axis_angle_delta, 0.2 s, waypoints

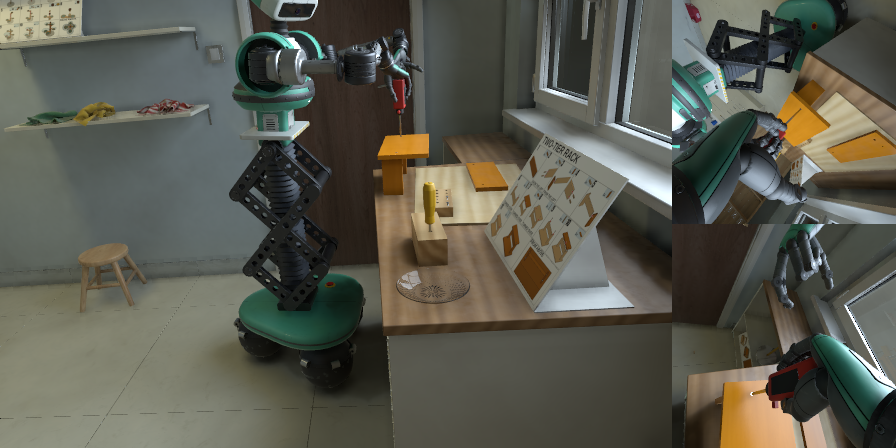R 399 190 1036, 4 -1 -100, 54 84 1, 32, tips -4 20 121, 21 64 124, 6 72 124, -13 78 121, -27 68 109. L 456 344 1091, 61 -65 -44, 76 35 54, 88, tips 15 5 124, 24 -98 125, 6 -98 125, -10 -40 66, -21 -39 60. Base. Camera 503 -1766 1291, -18 92 -36, 98 16 -9

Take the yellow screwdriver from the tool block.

right position: 0.3 -0.1 0.9; rotation: -0.05 0.88 -0.47 1.4; gripper: 1.8; thumb: 2.3 5.1 -2.2; index: -0.1 -2.0 -0.8; middle: -0.1 -1.5 -0.4; ring: 0.1 -0.6 0.0; little: 0.0 0.0 0.0
left position: 0.2 0.0 -0.1; rotation: -0.09 0.77 -0.64 0.5; gripper: 8.8; thumb: 0.0 0.1 0.0; index: 0.0 0.0 0.0; middle: 0.0 0.0 0.0; ring: 0.0 0.0 0.0; little: 0.0 0.0 0.0
base: 0.0 0.0 0.0
